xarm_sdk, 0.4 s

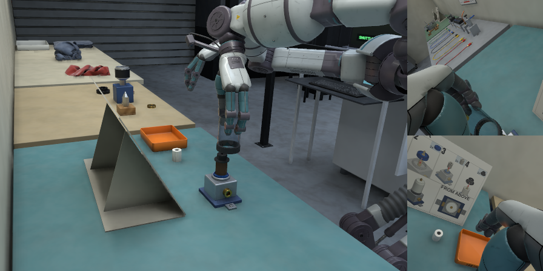R 748 -148 1030, 0 0 -100, 100 0 0, 119, tips 21 -14 152, 30 130 154, 6 130 155. L 766 206 1016, 0 1 -100, 11 -99 0, 46, tips 23 -23 153, 34 -89 155, 9 -90 155. Camera 966 1044 1293, -15 -93 -34, -99 15 4
right.set_servo_cartesian([748.5, -147.5, 1030.4, -179.9, -0.2, 90.0])
right.set_gripper_position(850)
right.move_thumb(21.3, -13.5, 151.9)
right.move_index(30.0, 129.6, 153.6)
right.move_middle(5.7, 130.3, 154.5)
left.set_servo_cartesian([765.8, 205.6, 1015.6, -179.7, -0.3, 6.5])
left.set_gripper_position(330)
left.move_thumb(23.2, -22.9, 153.4)
left.move_index(33.6, -88.6, 154.6)
left.move_middle(9.2, -90.4, 154.6)

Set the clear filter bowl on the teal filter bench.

right.set_servo_cartesian([748.2, -145.6, 1030.9, -180.0, 0.0, 90.0])
right.move_index(30.0, 129.5, 153.6)
right.move_middle(5.7, 130.2, 154.5)
left.set_servo_cartesian([727.6, 288.9, 990.2, -179.9, -0.5, -34.0])
left.set_gripper_position(227)
left.move_thumb(23.4, -51.9, 146.4)
left.move_index(31.9, -75.0, 151.5)
left.move_middle(8.7, -76.2, 150.4)
